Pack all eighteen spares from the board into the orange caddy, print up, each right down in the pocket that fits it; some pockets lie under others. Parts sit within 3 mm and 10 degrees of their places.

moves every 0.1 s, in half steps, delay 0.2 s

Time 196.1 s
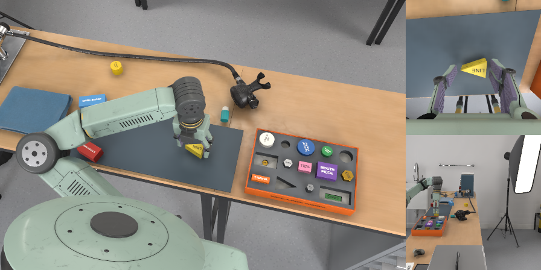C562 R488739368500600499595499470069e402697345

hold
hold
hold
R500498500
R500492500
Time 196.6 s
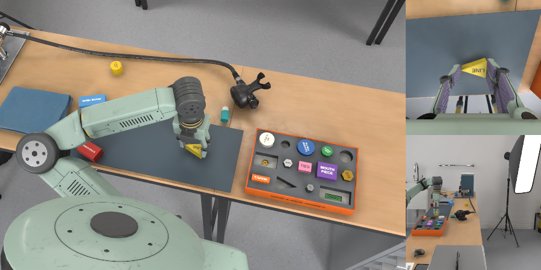C562 R488739368500600499595500470053e402697345

R500484500500500500490
R500474500
R502466499
R500470500
R500480500
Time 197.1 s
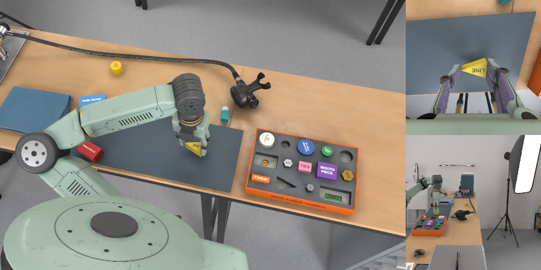C562 R488735368500600499595499470053e403695344

R500492500
hold
hold
R504492498500514500500
R509484496500526500500
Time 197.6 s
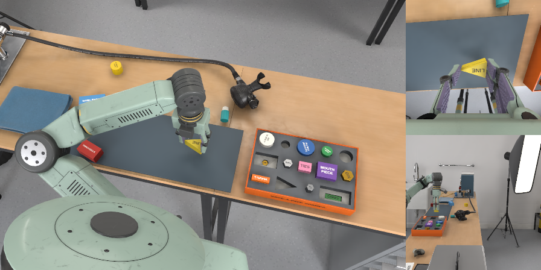C562 R488732368500600499595500470053e404693344

R518482490500534500500
R521484489500536500500
R527486486500540500500
R527488486500542500500
R529490486500540500500e521486515
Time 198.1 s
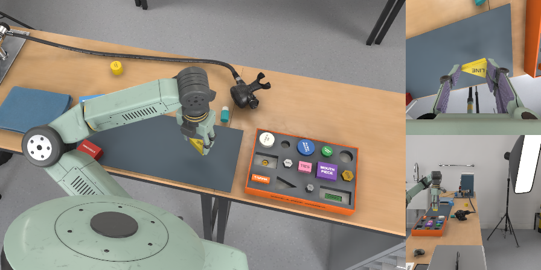C562 R492728366500600500585500447053e407694348

R529492486500540500500e518478507
R529492486500540500500e523484514
R527494486500540500500e526502526
R527494486499540498500
R529494486499540498500
